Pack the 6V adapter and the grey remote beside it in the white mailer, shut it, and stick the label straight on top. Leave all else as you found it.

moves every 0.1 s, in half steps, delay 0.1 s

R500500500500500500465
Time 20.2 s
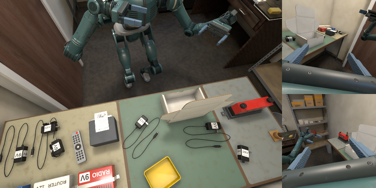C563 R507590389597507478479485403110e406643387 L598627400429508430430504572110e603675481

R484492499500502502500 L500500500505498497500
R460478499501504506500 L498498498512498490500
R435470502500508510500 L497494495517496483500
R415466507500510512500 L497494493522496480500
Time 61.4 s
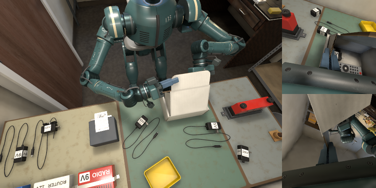C563 R542615323593483532485564576003e434652346 L582643322517560422403497477003e637635394

hold
hold
hold
L498490512
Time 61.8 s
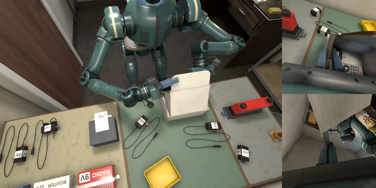C563 R541615323593483532486564576002e434652347 L582643322517560422403498477016e637635394

L492472535
L498460542502506500540
L517458530506520501540
L534462514508530501540
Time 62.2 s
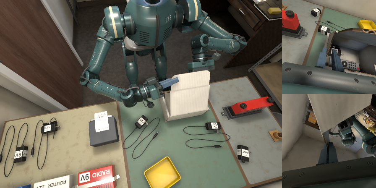C563 R541615324593483532486564576002e434652346 L581638328516561422402498478017e638632395

L540466501510534502540
R499504504492500501500 L543470496510534500540
R499510508476500498500 L544472494508534499540
R498514510466498496500 L542472495508536501540
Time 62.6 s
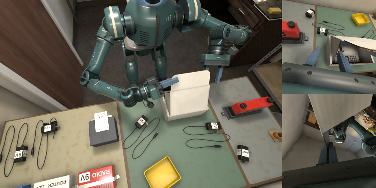C563 R541615324593483532486565574002e434652347 L589630330497566425400498503053e646627409

R498514510465498494500 L538472495510536502540
R498516510463500493500 L528474493510534502500
R498516510463500493500 L518478493510534502500
R499516508463500493500 L508480491510536500500
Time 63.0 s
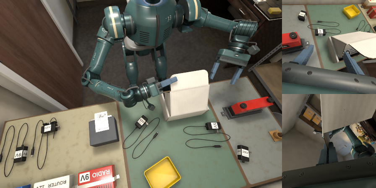C563 R541618326592488537489583555002e435653347 L597624329476571434404495529089e649625416

R499516506463500493500 L500482490508536499500
R499516506463502493500 L490484488508536499500
R499518504463502493500 L480488488510534500500
R500518502463500493500 L470490486510534500500
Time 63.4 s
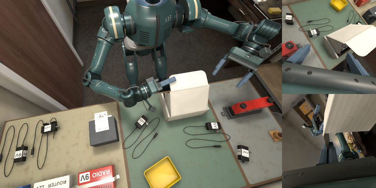C563 R541622328592493539494595530002e435655348 L598620327459575448416492554102e646624409

R500518502463500493500 L462492485510534502500
R500518500463500493500 L454492484510534502500
R500518500463500491500 L448494484508534499500
R500518498463500491500 L444496484508536499500
